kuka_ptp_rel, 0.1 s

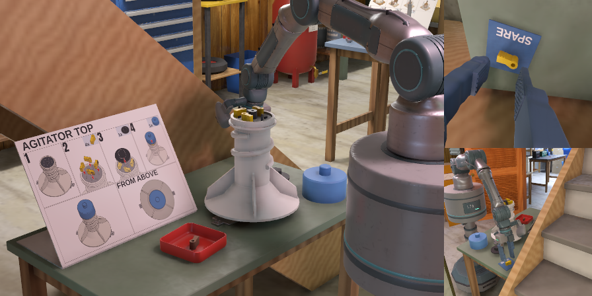R joints 4 73 63 4 31 -12, 778 -40 53, 23 2 -97, -9 100 0, 41. Torso joints 255. Base. Camera -925 1053 778, 81 -48 -34, -51 -86 0

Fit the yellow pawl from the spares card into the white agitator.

PTP_REL {A1 0.00, A2 0.70, A3 -0.50, A4 -0.08, A5 -0.22, A6 0.32}
